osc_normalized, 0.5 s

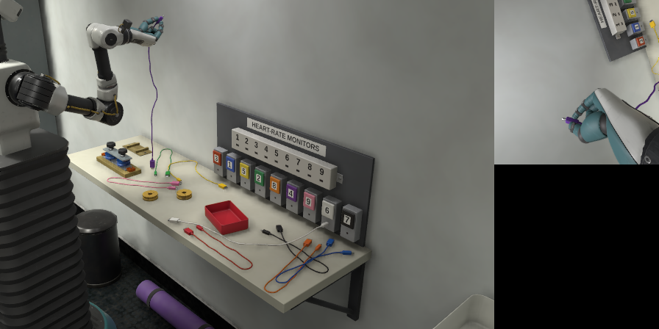R 490 -248 1511, 85 20 49, 52 -47 -71, 0, tips 15 38 124, 16 58 125, 7 45 63, -10 43 56, -22 41 51. Base. Camera -857 -1763 1829, 71 57 -41, 63 -78 1

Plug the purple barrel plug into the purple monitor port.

[0.000, 0.019, 0.003, 0.000, 0.000, 0.000, 1.00, 0.000, 0.000, 0.000, 0.000, 0.000, 0.000, 0.000, 0.000, 0.000, 0.000, 0.000, 0.000, 0.000, 0.000, 0.000, -0.033, -0.142, 0.017]
